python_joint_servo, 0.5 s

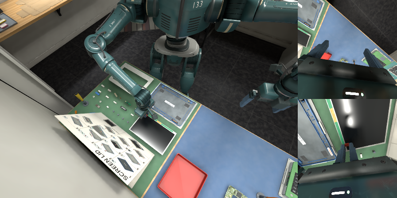R joints 82 23 -111 85 -95 66 0, 473 -98 52, -1 0 -100, 90 -43 -1, 13. L joints 125 66 -122 101 -77 88 -149, 438 368 292, 0 0 -100, 0 100 0, 110. Torso joints 459. Base. Camera 755 20 802, -45 -15 -88, -23 97 -4
right.servo_j([1.437, 0.408, -1.940, 1.484, -1.657, 1.143, -0.008])
right.gripper.move(0.013)
left.servo_j([2.187, 1.157, -2.130, 1.770, -1.338, 1.540, -2.598])
left.gripper.move(0.110)
torso.move(0.459)
base.move(0.000, 0.000, 0.000)

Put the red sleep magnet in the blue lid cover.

right.servo_j([1.400, 0.281, -1.893, 1.453, -1.693, 1.183, 0.849])
right.gripper.move(0.000)
